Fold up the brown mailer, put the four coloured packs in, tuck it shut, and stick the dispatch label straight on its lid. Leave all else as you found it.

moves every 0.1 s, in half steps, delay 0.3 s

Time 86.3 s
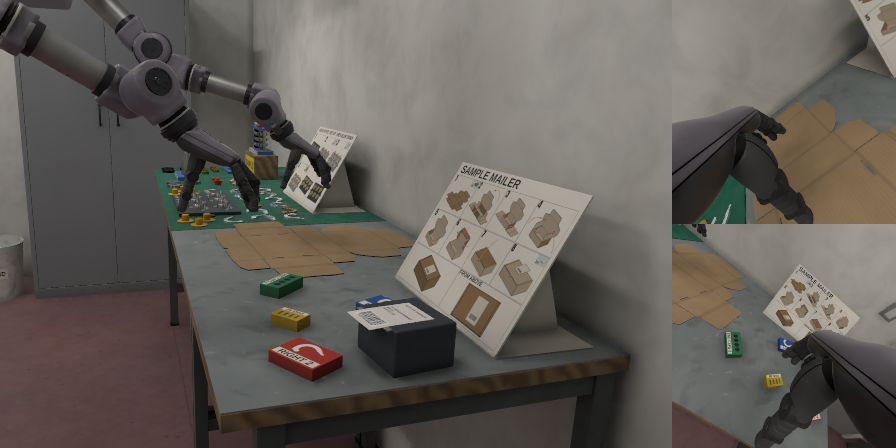C513 R447552502500600500595500530096t515488623i526605624m505606625r484606622l460602603e356464474 L482563635500600500405500470096t515512623i526395624m505394625r484394622l460398603e384484646

hold
B504499501
B515495502
B528490504
B541485506
B550483508
B555482508
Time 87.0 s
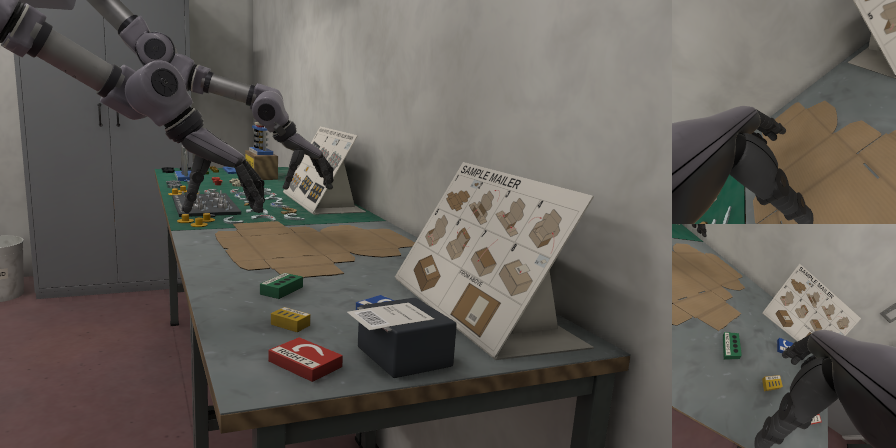C513 R449552503500600500595500530096t515488623i526605624m505606625r484606622l460602603e359464474 L483564635500600500405500469096t515512623i526395624m505394625r484394622l460398603e386484646

B557481509
B551482508
B544485507
B532489505
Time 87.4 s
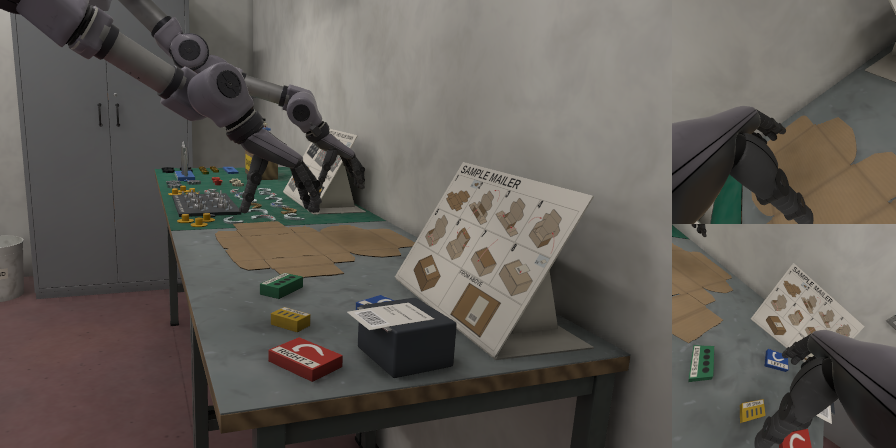C513 R478552505500600500595500533096t515488623i526605624m505606625r484606622l460602603e383464474 L508563639500600500406500467096t515512623i526395624m505394625r484394622l460398603e407484646

B519493503
hold
hold
hold
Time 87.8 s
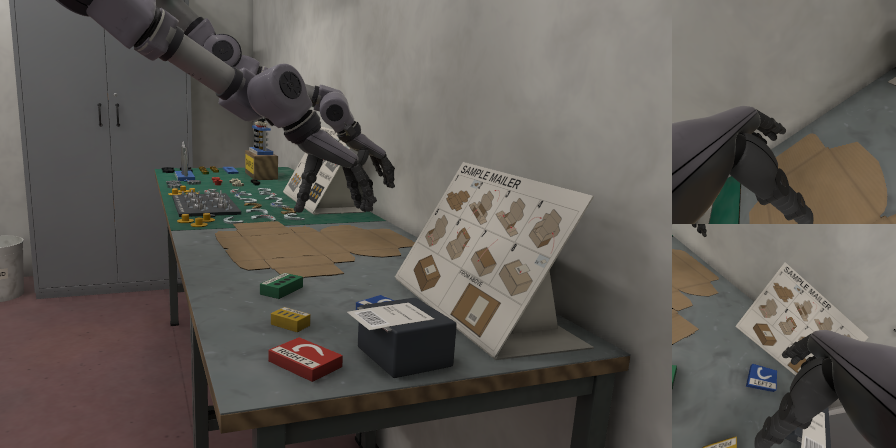C513 R498552508500600500594500535096t515488623i526605624m505606625r484606622l460602603e406464475 L526563642500600500406500465096t515512623i526395624m505394625r484394622l460398603e426484648

hold
hold
hold
hold
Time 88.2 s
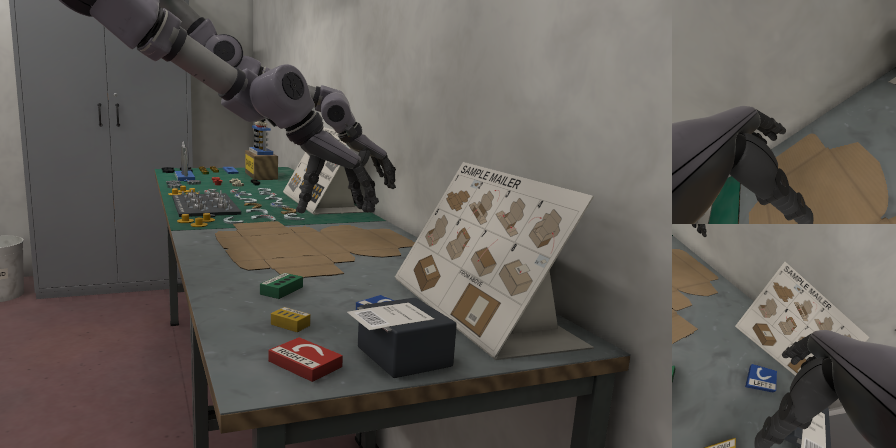C513 R498552507500600500594500535096t515488623i526605624m505606625r484606622l460602603e408464474 L526563641500600500406500465096t515512623i526395624m505394625r484394622l460398603e428484648

Lm500504500
Lm500524497r501516501l501505502
Lm500550480r504544492l506528506
Li500501500m500554456r505561465l512556490
Lm500532458r503545448l511556461
Lm500511475r501519459l505530454
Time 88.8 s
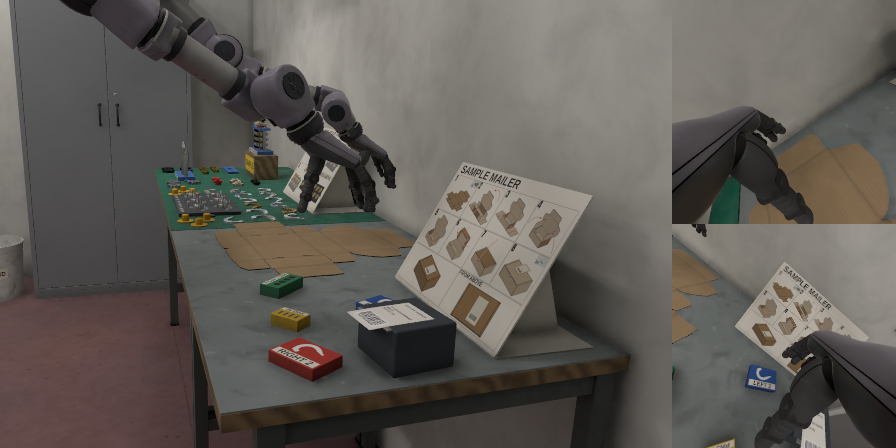C513 R498552507500600500594500535096t515488623i526605624m505606625r484606622l460602603e408464474 L526563641500600500406500465096t515512623i526395624m505403625r484398622l461400604e428484648

Li500499500l501505472
Lm500501495r500500493l500500491
Ll500500496
Rm500496500
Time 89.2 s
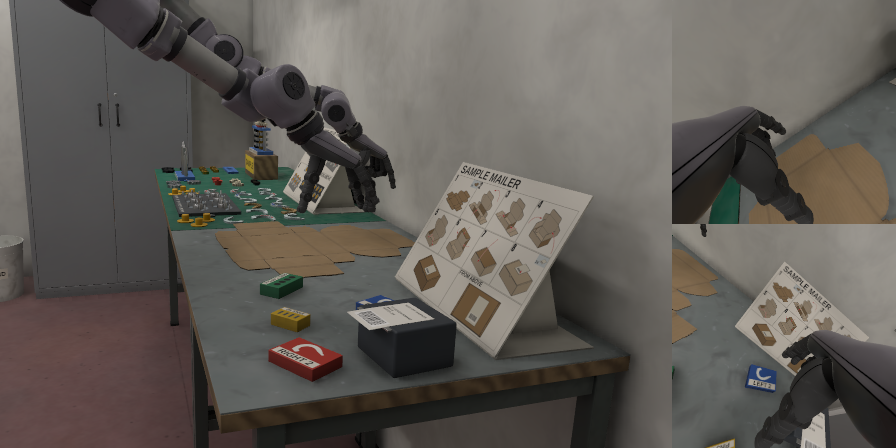C513 R498552507500600500594500535096t515488623i526605624m505606625r484606622l460602603e408464474 L526563641500600500406500465072t515512623i526396625m505456579r489460573l473464571e428484648

Rm500476497r501484501l501495502
Rm500450480r504456492l506472506 Ll500500499
Ri500499500m500446456r505439464l512444490
Rm500468458r503455448l511444461
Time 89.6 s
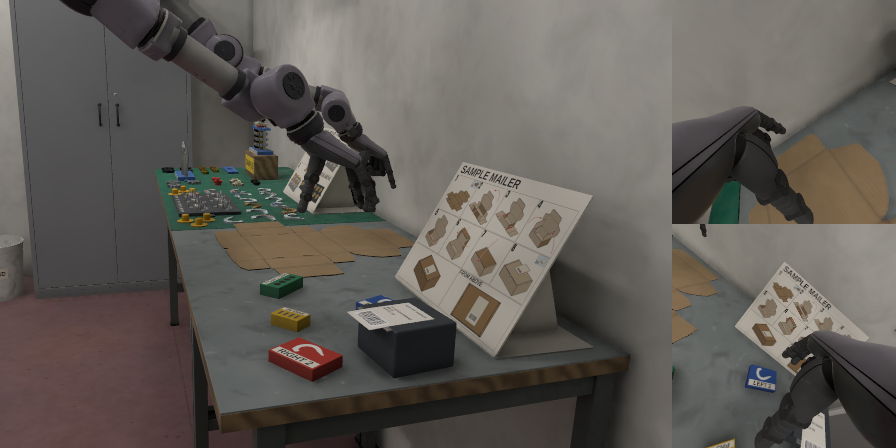C513 R498552507500600500594500535096t515488623i526605624m505605625r484606622l460602603e408464474 L526563641500600500406500465072t515512623i526395625m505457574r489460567l473462560e428484648

Rm500489475l505470454
Ri500501500r500497482l501495472
Rm500499495r500499494l500500491
Rr500501496l500500496
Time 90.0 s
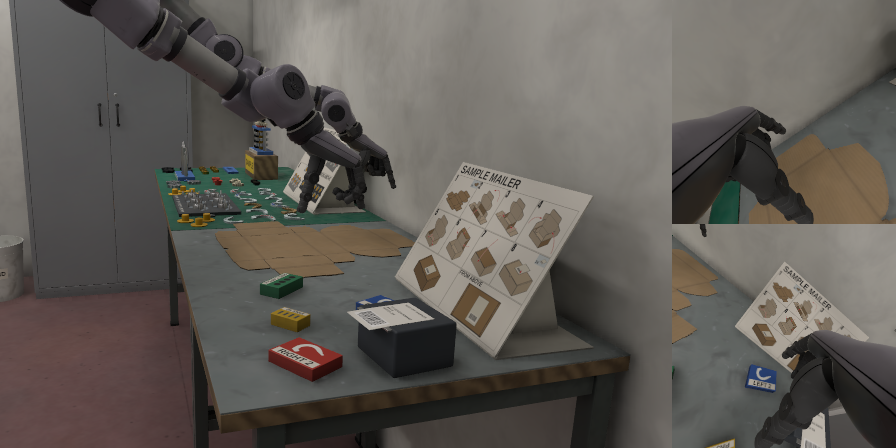C513 R498552507500600500594500535073t515488623i526604625m505548592r489547598l470554602e408464474 L526563641500600500406500465072t515512623i526395625m505457574r489460566l473462560e428484648

Rr500501497 L501500504500500498500
L504502515503498494500
Rl500500499 L507502534508498487500
L509500554513496480500
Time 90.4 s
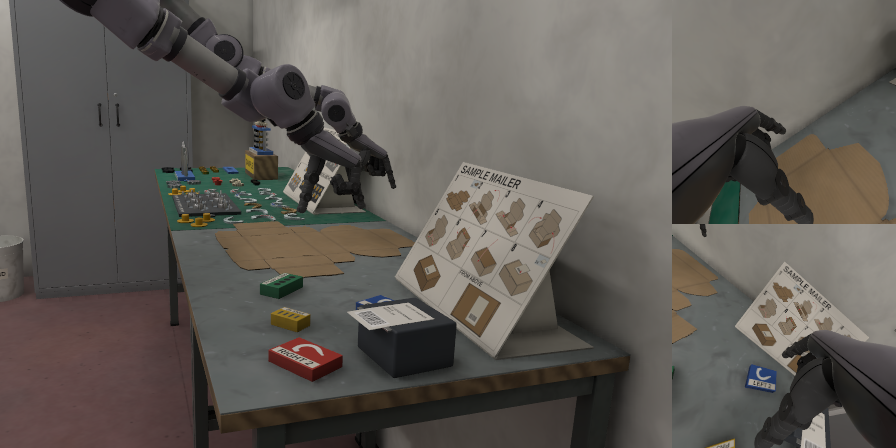C513 R498552507500600500594500535072t515488623i526605624m505544575r489539568l473537562e408464474 L526563641500600500406500465072t515512623i526395625m505457574r489460566l473462560e428484648

L511500571517496472500
L511494583520498465500
L504484590523502457500
L495476590526506454500
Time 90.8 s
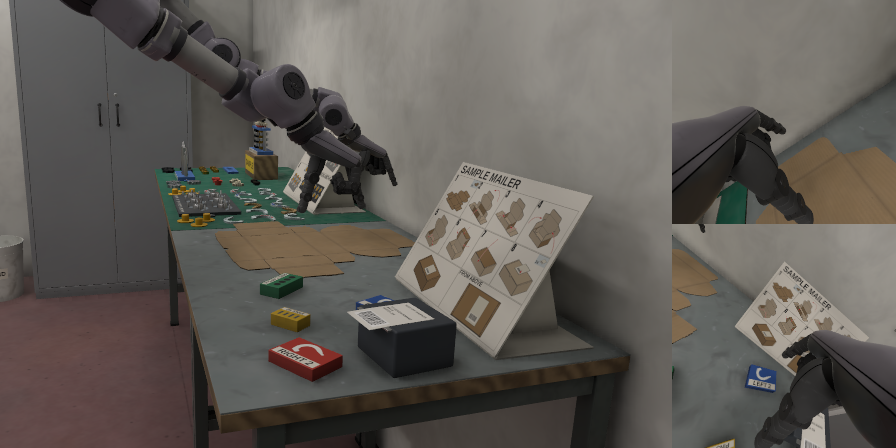C513 R498552507500600500594500535072t515488623i526605625m505544574r489540566l473538560e408464474 L528564648509599506407510464072t515512623i526395625m505457574r489460566l473462560e425487649

L488466589526510452500
L478456575522518449500
L464448559520526449500
L448448534520536455500
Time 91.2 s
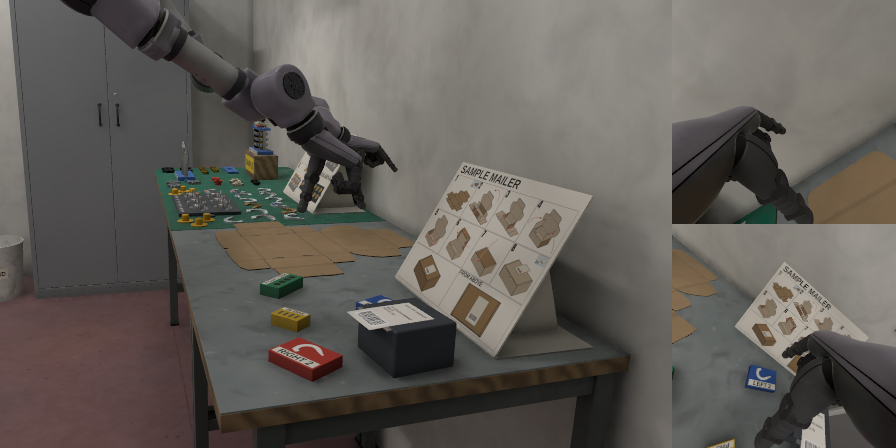C513 R498552507500600500594500535072t515488623i526605625m505544574r489540566l473538560e408464474 L530560668538590521415543470072t515512623i526395625m505457574r489460566l473462559e415495652

L433448513519546460500
L414458492517554470500
L397472471517562482500
L383488459517568495500
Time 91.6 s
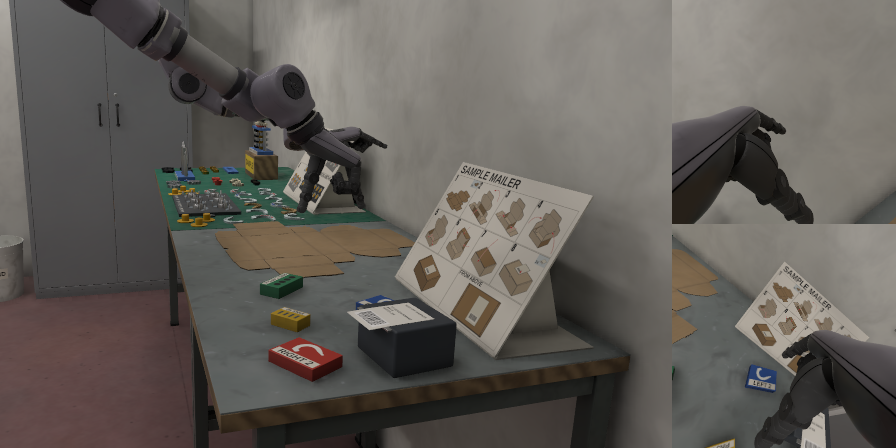C513 R498552507500600500594500535072t515488623i526605625m505544574r489540566l473538560e408464474 L524549680571567523433574494072t515512623i526395625m505457574r489460566l473462559e399504658

L368504450517570505500
L358518451516568517500
L349526455516566527500
L344530465517562535500
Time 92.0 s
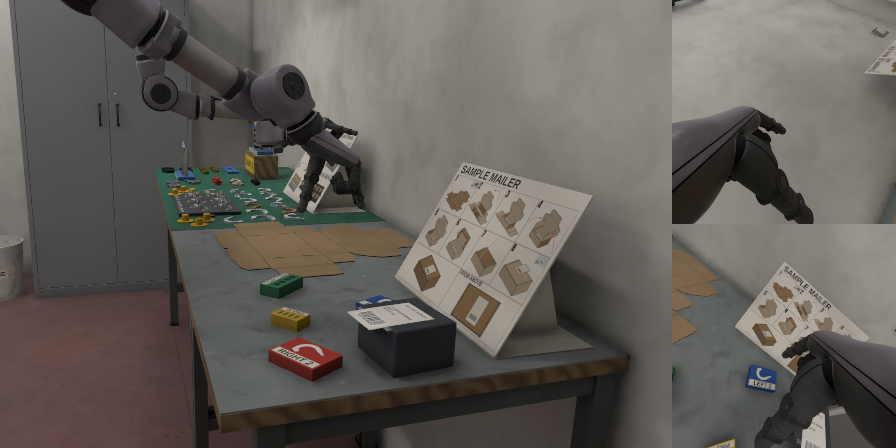C513 R498552507500600500594500535072t515488623i526605625m505544574r489540566l473538560e408464474 L503542674584555496449580531072t515512623i526395625m505457574r489460566l473462559e378509663

L346530477516554539500
L352528488516548541500
L365524496518542541500
L380516503516534539500
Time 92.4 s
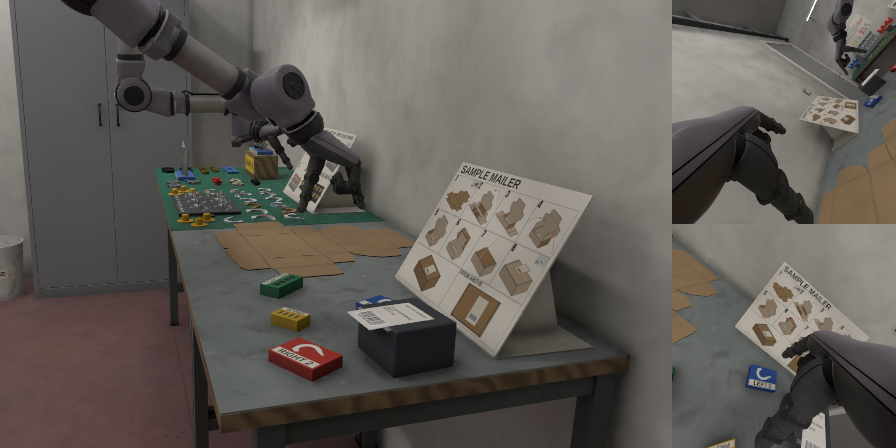C513 R498552507500600500594500535072t515488623i526605625m505544574r489540566l473538560e408464474 L475547664567568471458568559072t515512623i526395625m505457574r489460566l473462559e359509668

L402510506513526532500
L423506510512520526500
L448504508509514520500
L471502505504508511500
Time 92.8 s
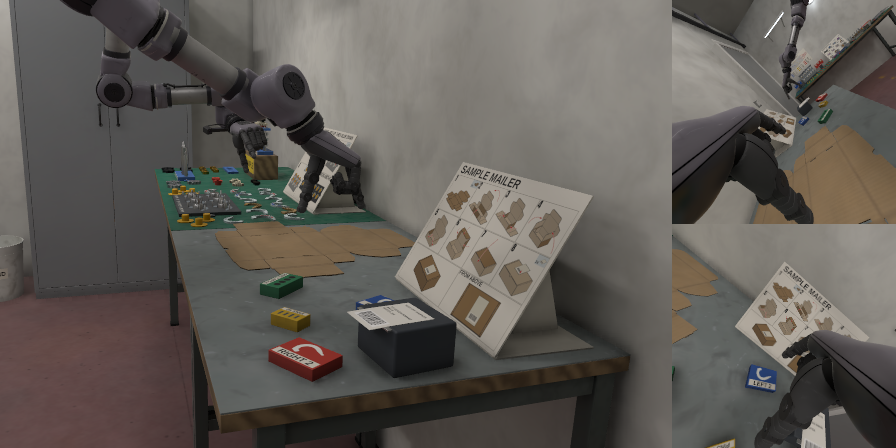C513 R498552507500600500594500535072t515488623i526605625m505544574r489540566l473538560e408464474 L440553662529589464464545582072t515512623i526395625m505457574r489460566l473462559e346506673

L489500502501502504500
L498500500
hold
hold
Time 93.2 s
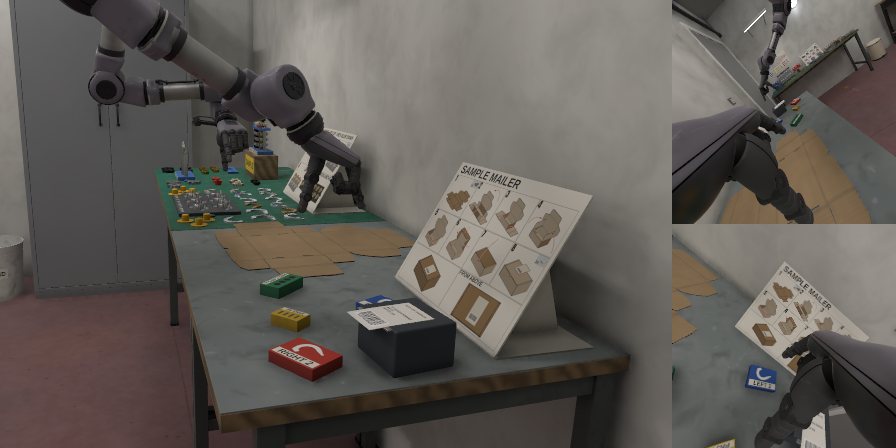C513 R498552507500600500594500535072t515488623i526605625m505544574r489540566l473538560e408464474 L427555663513594468467535588072t515512623i526395625m505457574r489460566l473462559e342504675

R494500538502474498500 Lt500498501i500502501
R486500575504450499500 Lt500495501i500505501
R481500602504444499500 Lt500492501i499508501
R479500614504446499500 Lt500490501i499509500
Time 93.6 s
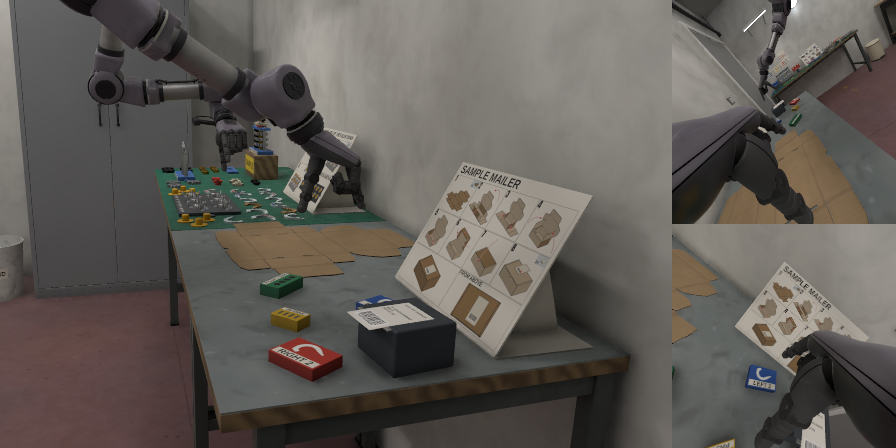C513 R498552507500600500594500535072t515488623i526605625m505544574r489540566l473538560e408464474 L427555664512594468467534588072t515512623i526395625m505457574r489460566l473462559e341504675

R479500620506448499500 Lt500489501i499509500
R478498624506448499500 Li499510495
R478500622504452499500 Li499510491
R479502620504452499500 Lt500498496i500505493
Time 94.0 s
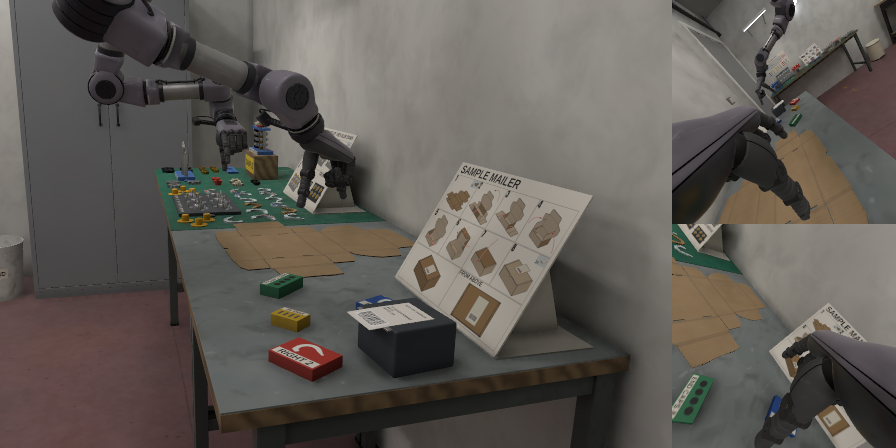C513 R494552530501600503571497570071t515488623i526605625m505544574r489540566l473538560e408473480 L427555663512594468467534588057t515503625i525406626m505457574r489460566l473462559e341504675

R478502624506452499500 Lt500495491i500504493
R480502622506452499500 Lt500493490i500504494
R479502620504452499500 Lt500496493i500503496
R479504620504452499500 Lt500496493
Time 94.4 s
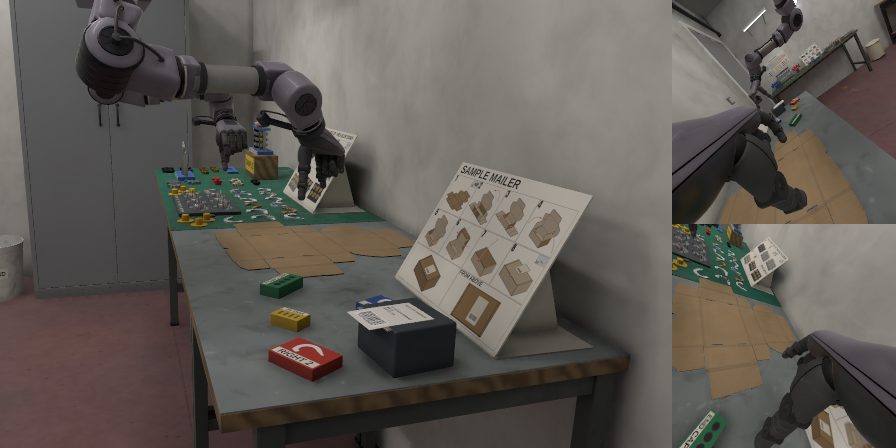C513 R489553557501600507541494591071t515488623i526605625m505544574r489540566l473538560e406492498 L427555663512594468467534588043t515495623i524417617m505457574r489460566l473462559e341504674

R479506618504450499500 Lt500496500i500504499m500500499r500500499
R481508616504448499500 Lt500499499i500499500m500500499
R482514609504444499500 Lt500500498i500499500m500500501
R486516589504446499500 Lm500500501
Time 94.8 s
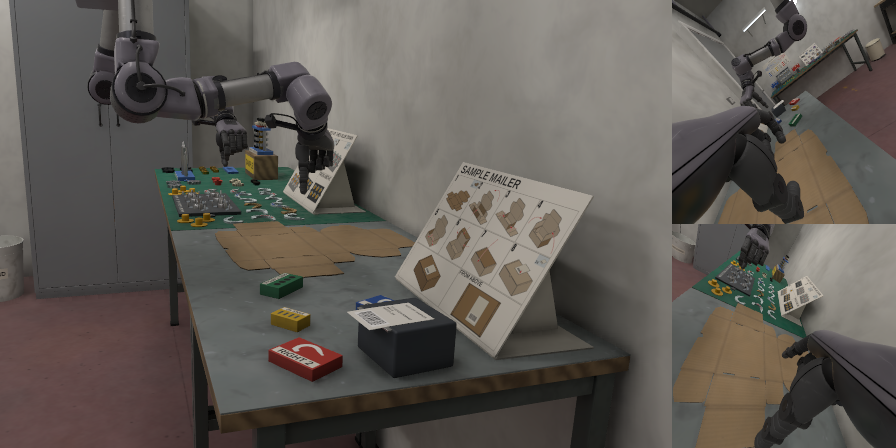C513 R484554583499599510506490599071t515488623i526605625m505544574r489540566l473538560e408507527 L427555664512594468467534588034t516488613i524421612m505457574r489460566l473462559e341504675

R492510551502466500500 Lr500500501
R497504516500488500500
hold
hold
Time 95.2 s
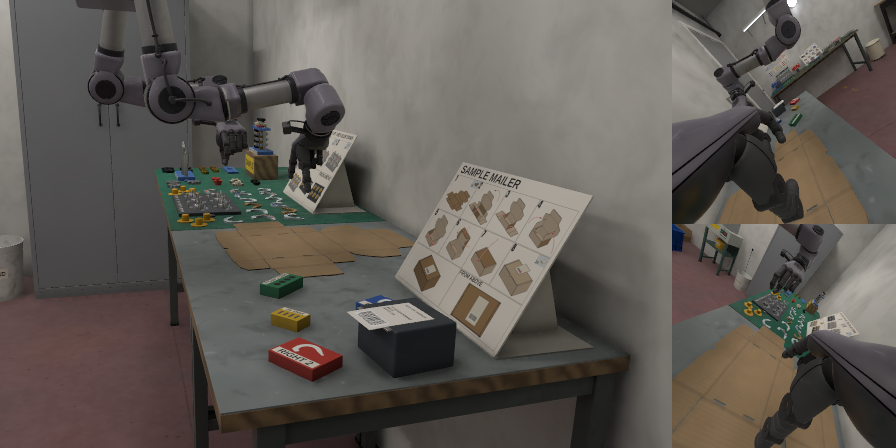C513 R480556604496599513467487593071t515488623i526605625m505544574r489540566l473538560e415509556 L427555664512594468467534588033t516487611i524421612m505457575r489460566l473462559e341504675

hold
R500506500e500506500 L500506500e502508500
R500518500e500518500 L500518500e502520498
R500532500e500532500 L500532500e502534500
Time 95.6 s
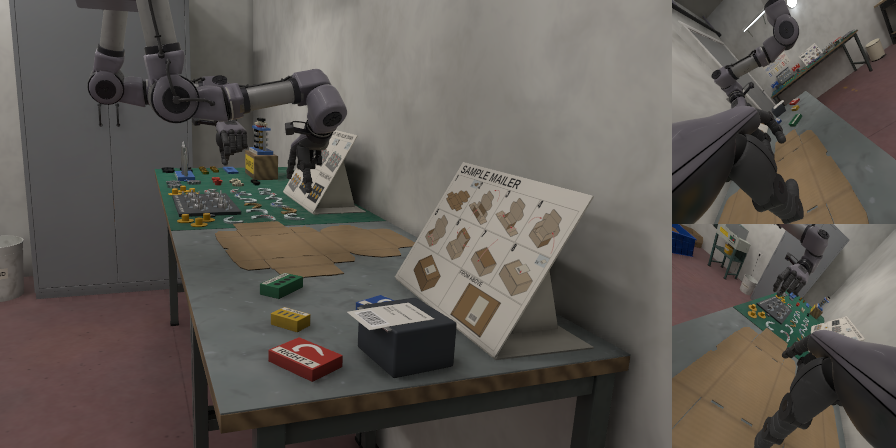C513 R480557605496599512465487593071t515488623i526605625m505544574r489540566l473538560e416509559 L427555664512594468467534588033t516487611i524421612m505457575r489460566l473462559e341504675

R500542500e500540500 L500542500e502542498
R500552500e500542500 L500552500e505544495
R500548500e500540500 L500548500e505542497
R500542500e500540500 L500542500e502540498
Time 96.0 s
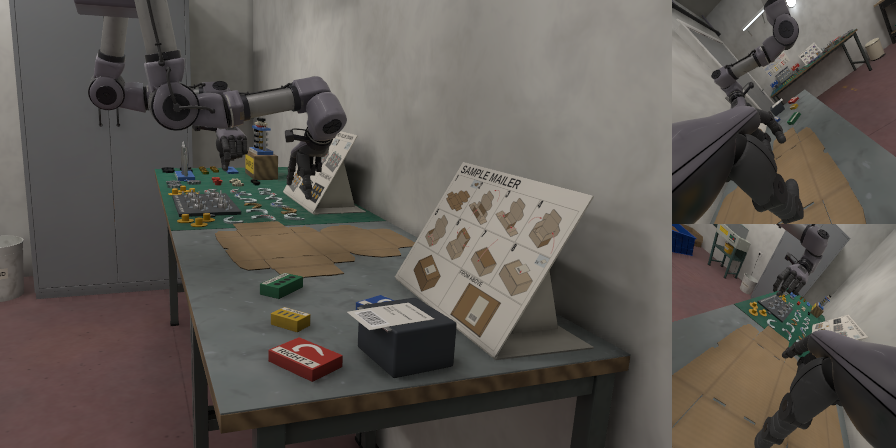C513 R480561605496599512465487593071t515488623i526605625m505544574r489540566l473538560e416512559 L427559664512594468467534588033t516487611i524421612m505457575r489460566l473462559e342508675

R500540500e500540500 L500540500e500540500
R500540500e500540500 L500540500e500542500
R500542500e500542500 L500540500e500542500
R500538500e500540500 L500538500e500540500
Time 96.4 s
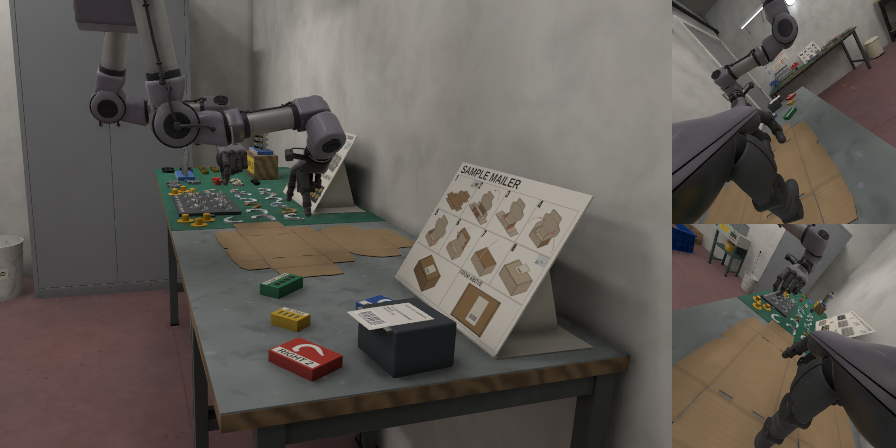C513 R480572605496599512465487593071t515488623i526605625m505544574r489540566l473538560e416521559 L427570663512594468467534588033t516487611i524421612m505457575r489460566l473462559e342517674

R500538500e500540500 L500538500e500540500
R500540500e500542500 L500540500e500542500
R500540500e500542500 L500542500e500542500
R500542500e500544500 L500544500e500544500
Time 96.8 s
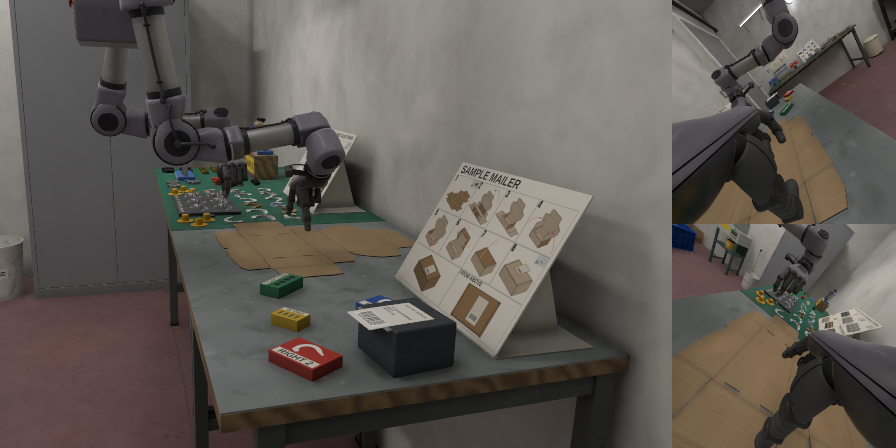C513 R480581605496599512465487593071t515488623i526605625m505544574r489540566l473538560e416530559 L427579663512594468467534588033t516487611i524421612m505457575r489460566l473462559e342526674

R500538500e500542500 L500536500e500542502
R500530500e500542500 L500530500e497540506
R500518500e500528500 L500518500e497526504
hold
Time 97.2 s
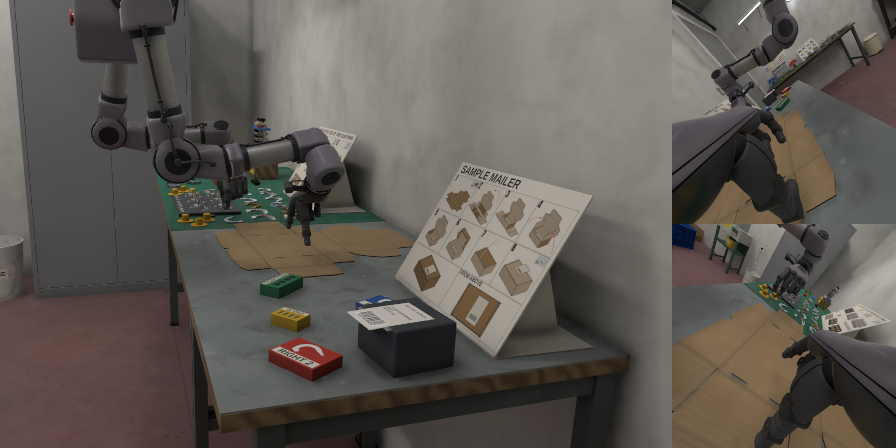C513 R480590605496599512465487593071t515488623i526605625m505544574r489540566l473538560e416539559 L427588663512594468467534588033t516487611i524421612m505457575r489460566l473462559e342535674

hold
hold
hold
hold
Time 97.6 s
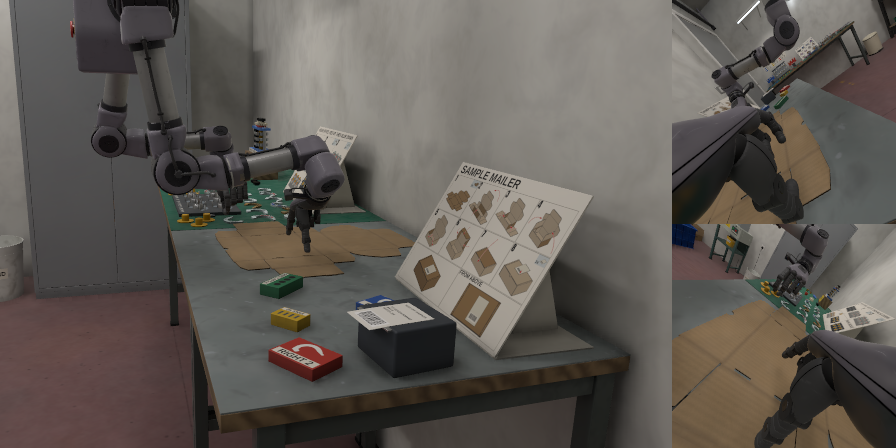C513 R480593605496599512465487593071t515488623i526605625m505544574r489540566l473538560e416545559 L427591663512594468467534588033t516487611i524421612m505457575r489460566l473462559e342540675

R498520500492500499500 L498522500
R496538501486500496500 L496540497500502500500
R495540503486500496500 L498538498
R498534502488500496500 L500528500
R500526500490500496500 L500514500
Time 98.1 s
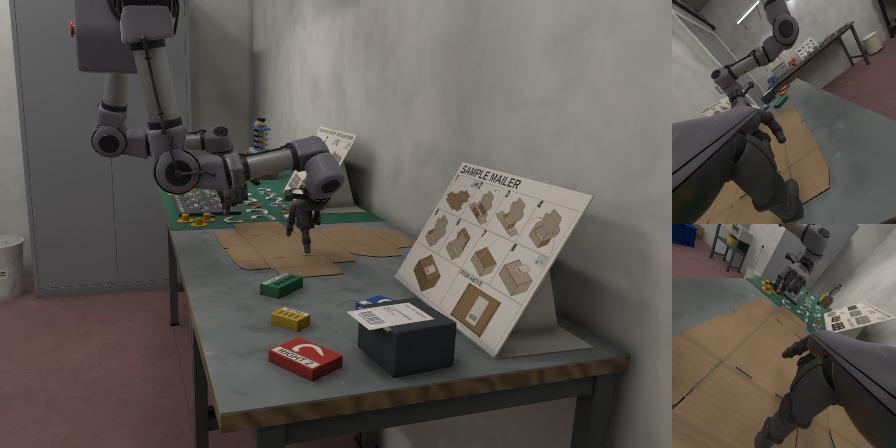C513 R480595604496599510465489593071t515488623i526605625m505544574r489540566l473538559e416545560 L427593663512594468467534588033t516487611i524421612m505457575r489460566l473462559e342541674

R500520502492500497500 L498504500
R500512500
R498510500
hold
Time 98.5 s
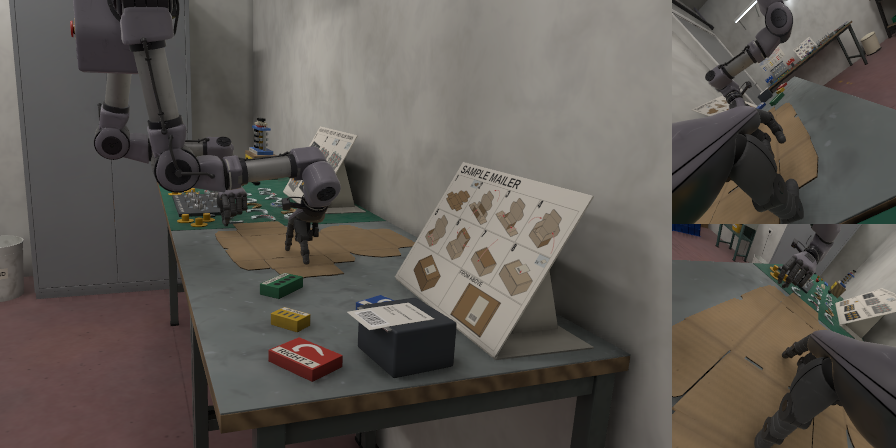C513 R479602604499600502465498594072t515488623i526605625m505544574r489540566l473538559e415545564 L426599663512594468468535588033t516487611i524421612m505457575r489460566l473462559e344542672

Ri500498501
hold
Rt499501500
Ri500498501
L498500502
hold
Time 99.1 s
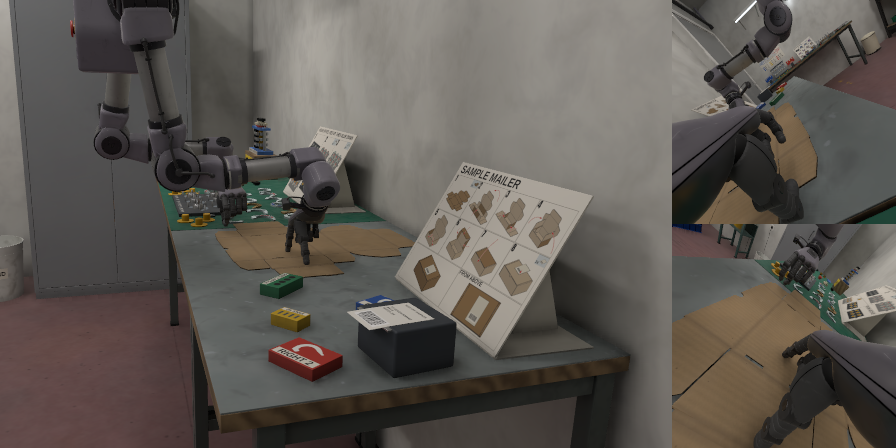C513 R479603605500600500465500594072t516487623i526606624m505544574r489540566l473538560e414544565 L426599663512594468468534588033t516487611i524421612m505457575r489460566l473462559e344542672

Ri500497501
Rt498502501
hold
Rt498503501
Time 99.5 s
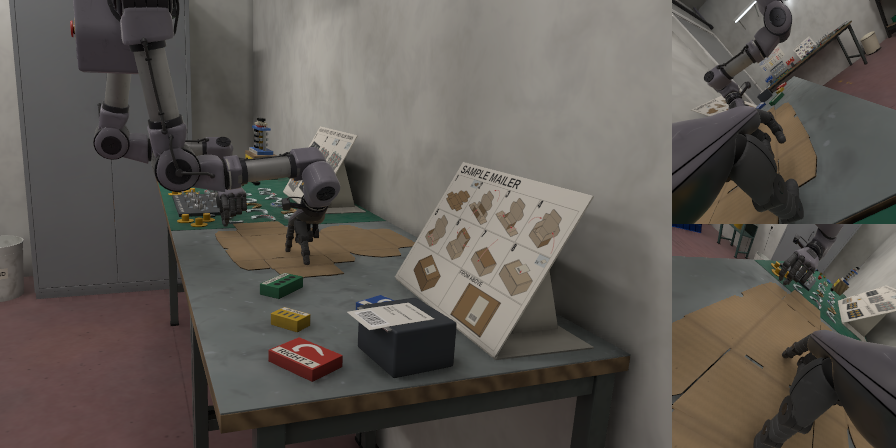C513 R479603605499600500465500594073t516487622i526605625m505544574r489540566l473538560e414545565 L426599663512594468468534588033t516487611i524421612m505457575r489460566l473462559e344542672

hold
hold
R502514498 L502510502
R504518499 L502520502
Rt498503501 L502520500
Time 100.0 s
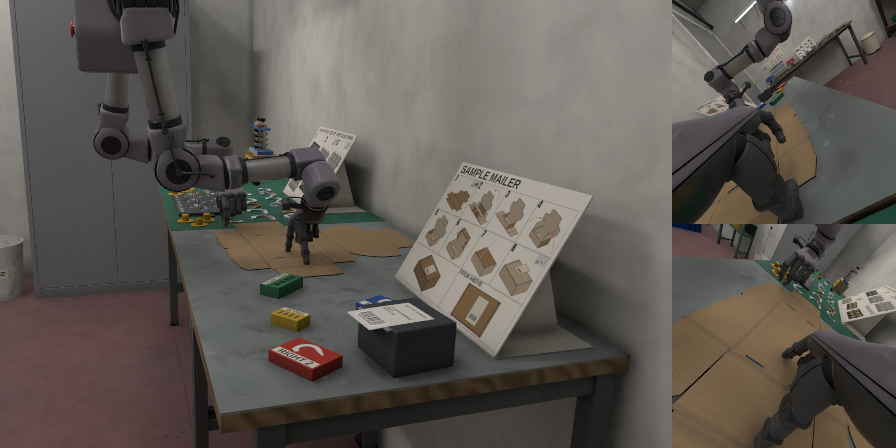C513 R479603605499600500465500594072t515487623i526605625m505544574r489540566l473538560e414545565 L426599663512594468468534588033t516487611i524421612m505457575r489460566l473462559e344542672

L502516500
L502508498
Rt497503501 L503506492
Rt497504501 L504504488t499501501
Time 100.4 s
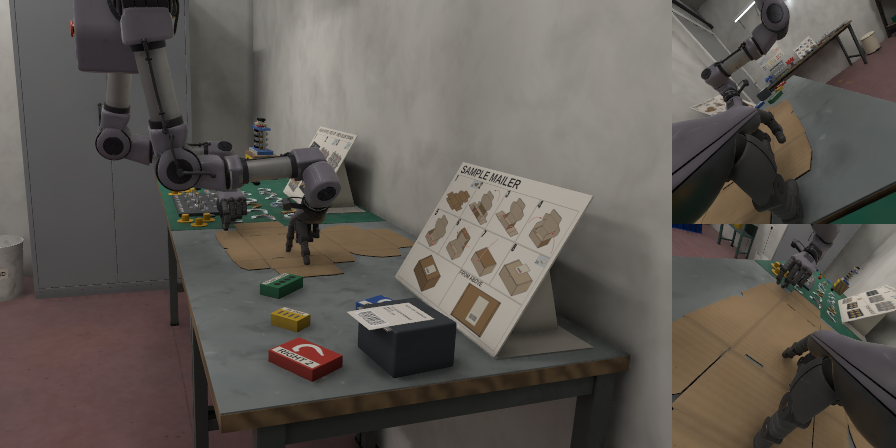C513 R480603605499600500465500594072t516487623i526606624m505544574r489540566l473538559e415544565 L426603663512594468468535588033t516487611i524421612m505457575r489460566l473462559e345542671

Ri500497501 L504504488t499501502
L501504492t499501502
Rt496504501
Ri500496501 L501498496490500498500t499500502
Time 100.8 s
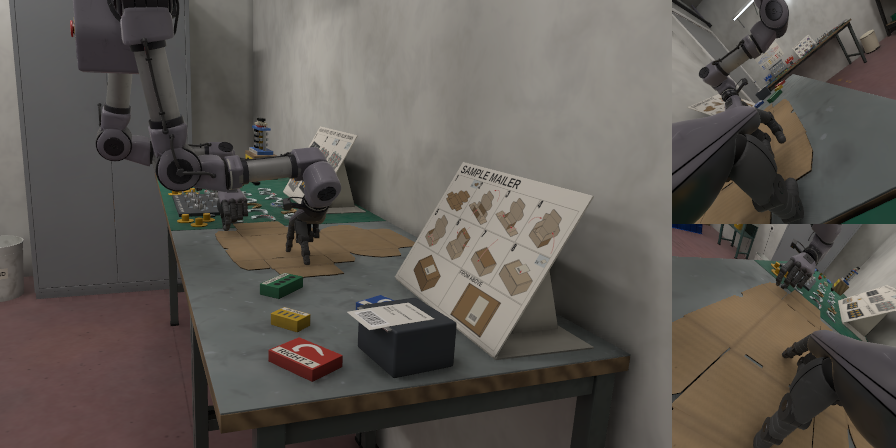C513 R480603605499600500465500594072t516487623i526606624m505544574r489540566l473538560e415544565 L427603662512594468468534588033t516486610i524421612m505457575r489460566l473462559e346543670

L500492498483500495500
Rt496505501 L500486498479500493500
L503478496481500493500
L506464489487500494500t500497499
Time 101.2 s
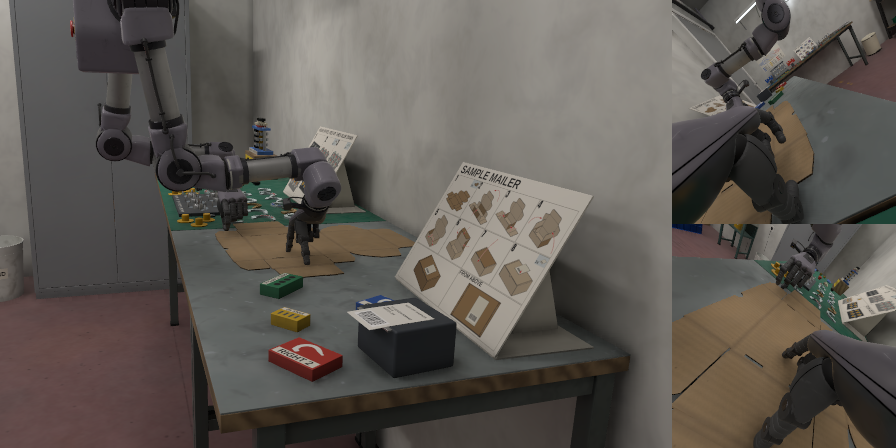C513 R480603605499600500465500594072t516487623i526605625m505544574r489540566l473538560e415544565 L427602662512593465468537587035t515488612i524421612m505457575r489460566l473462559e346543670

L508454477490500496500t500496499
L512452463
Rt498507501 L515454456496500499500t500499499
L519466444t500500499
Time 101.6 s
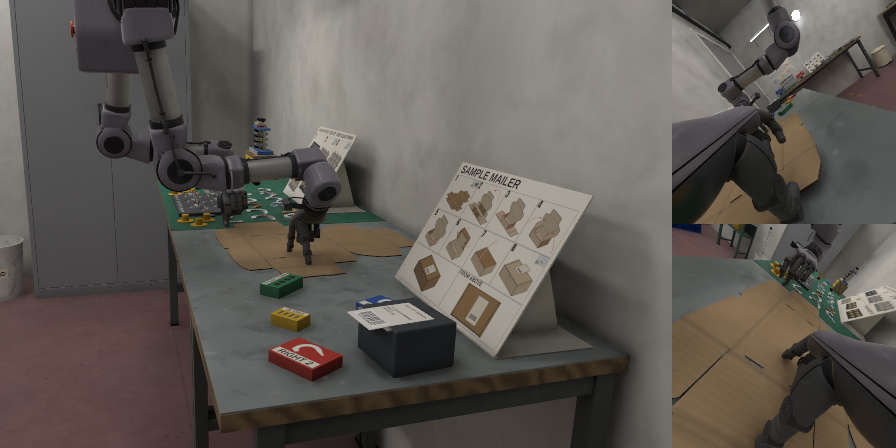C513 R480603605499600501465499594072t514486622i526604625m505544574r489540566l473538560e415544565 L428596660517588455470548582034t515488612i524421612m505457575r489460566l473462559e345541675

Ri500498500 L522484437
L523500433498500500500
Rt499506501 L522514439
Rt499505500 L519530446496500497500
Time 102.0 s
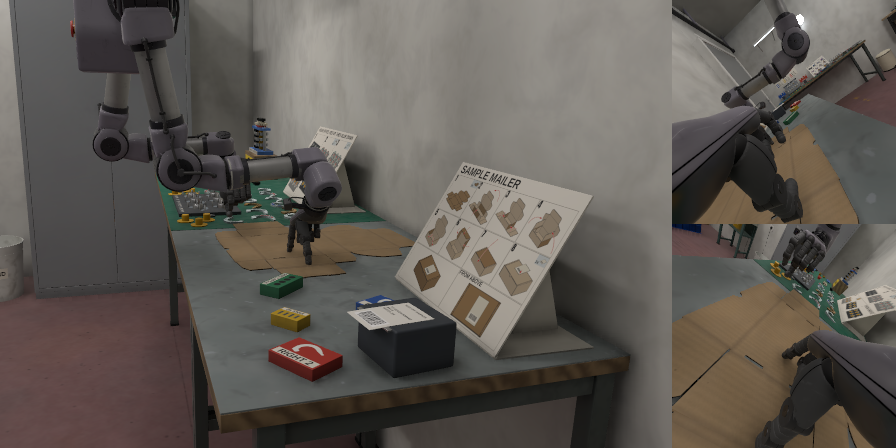C513 R480603605499600500465499594072t514487622i526604625m505544574r489540566l473538560e415544565 L431588651517587453470550581032t515486611i524421612m505457575r489460566l473462559e345543667

Ri500498500 L516542452494500497500
R496518501t499504501 L509546467494500499500
Rt499506502i500498500 L507544481494500499500
L503526494
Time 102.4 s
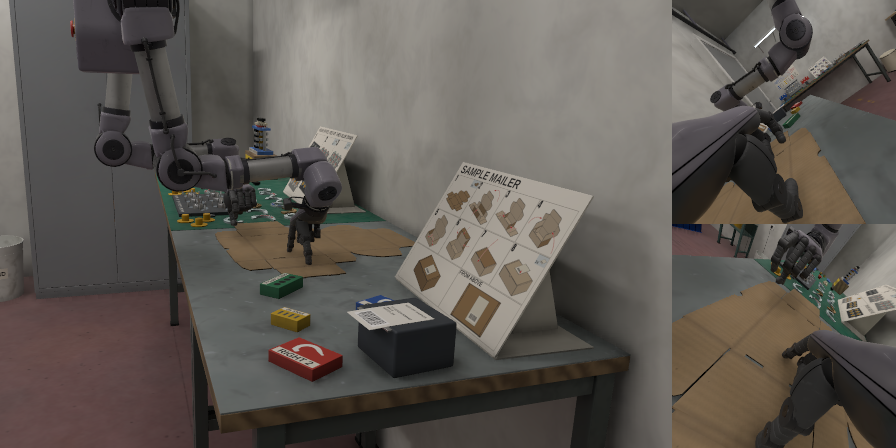C513 R480603604500600500465500594071t514488622i526605624m505544574r489540566l473538560e415544565 L437592636518585451470552580032t515486611i524421612m505457575r489460566l473462559e352545651

Ri500499500
Rt500505501i500500499 L498500502
Rt500505501 Lt500501500
Ri500501499
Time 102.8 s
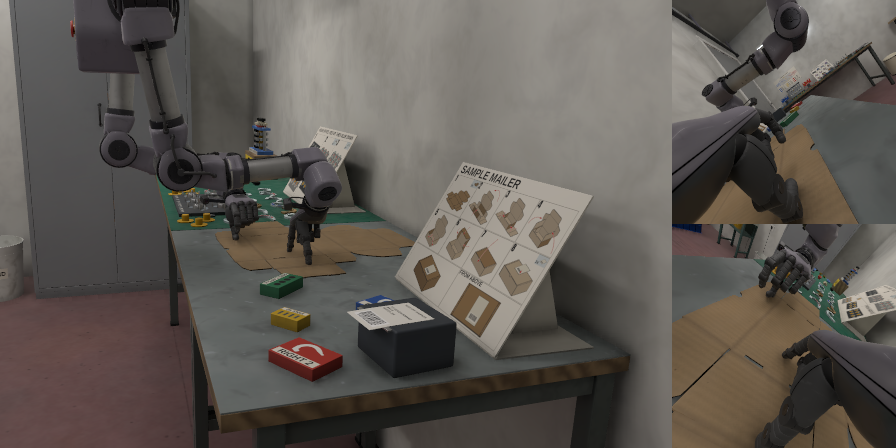C513 R480603605499600500465500594072t514487622i526605624m505544574r489540566l473538560e415544565 L438599632519583448471555578033t515486611i524421612m505457575r489460566l473462559e356545648

Ri500501499
Ri500501499
Ri500501499
Ri500501499
Lt500501501
Rt500504501
Ri500502499 L497498504
L493476517504500501500
L487454532510500504500
L481448543514500504500t500500499
L480454549514500504500
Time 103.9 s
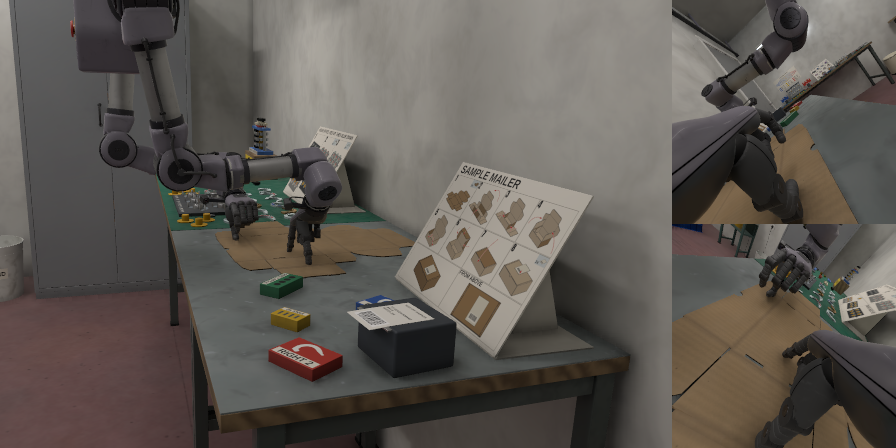C513 R480603604500600500465500594072t515488622i526606624m505544574r489540566l473538559e415544565 L438599632519584448471555578033t515487612i524421612m505457575r489460566l473462559e356545648

L479458553513500506500
Ri500502499 L482464552513500506500
Ri500503498 L489480533510500504500
L494494511
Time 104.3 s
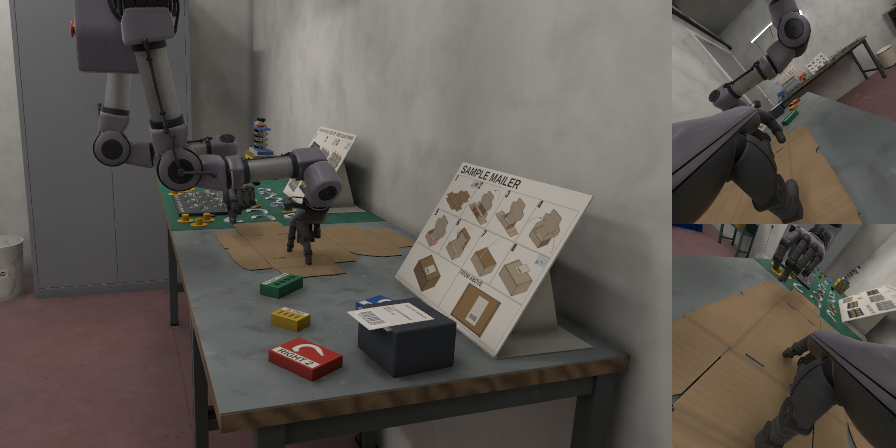C513 R480603604500600499465500593072t515488623i526606624m505544574r489540566l473538560e415544565 L435589641517588456470547583033t515487611i524421612m505457575r489460566l473462559e350545652

Rt500504500
hold
hold
Rt500505502
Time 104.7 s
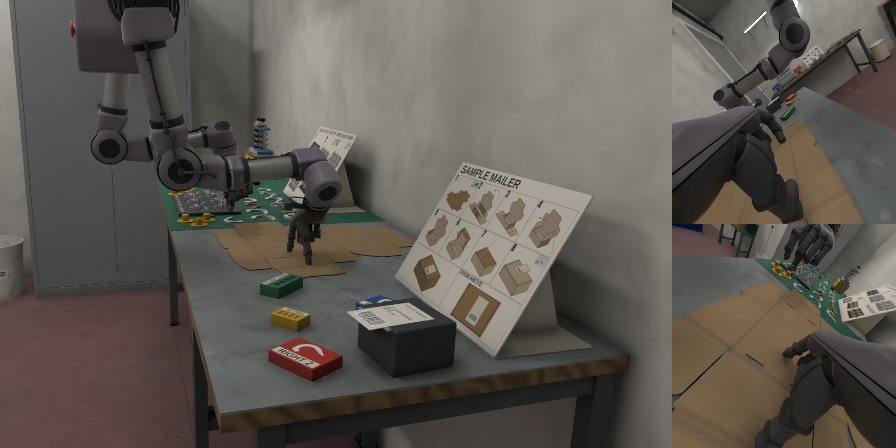C513 R480603604500600499464500593071t515489623i526607624m505544574r489540566l473538559e415544565 L432584648514591462468540586033t515487611i524421612m505457575r489460566l473462559e347544659

hold
Rt501505502
Rt500504501
hold
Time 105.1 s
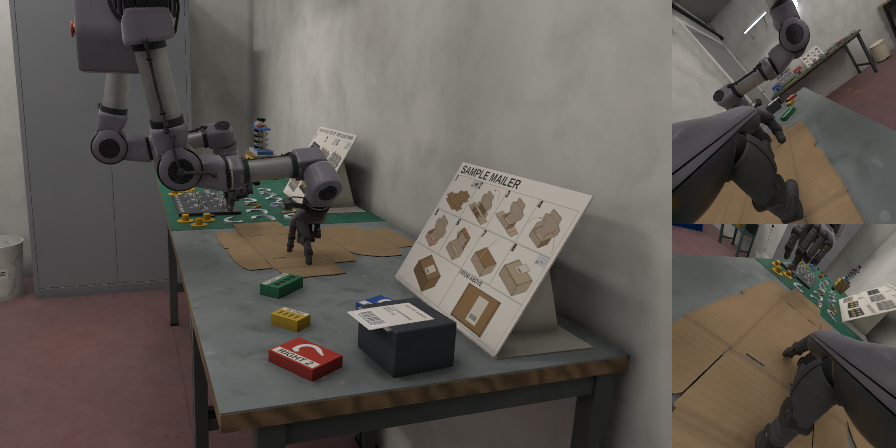C513 R480603604500600499464501593072t515488622i526607624m505544574r489540566l473538560e415544566 L432584648514591462468540586033t515487611i524421612m505457575r489460566l473462559e347544659

Rt500504500
hold
hold
Rt501505501
hold
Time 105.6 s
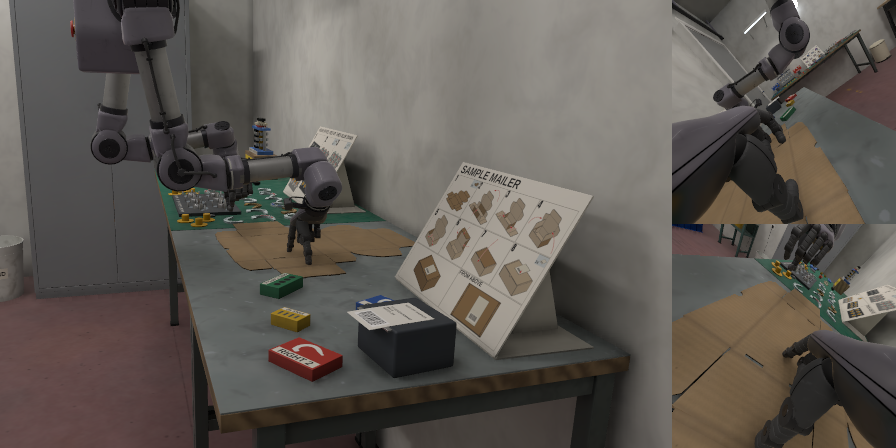C513 R480603604500600499464500593072t515488623i526607624m505544574r489540566l473538560e415544565 L432584648514591462468541586033t515487611i524421612m505457575r489460566l473462559e347544659

hold
hold
Ri500502499
hold
hold
hold
hold
Ri500501499
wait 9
L483516542504500503500
L471534576510500504500
Ri500501499 L471544578510500504500
Ri500501499 L479550557506500503500
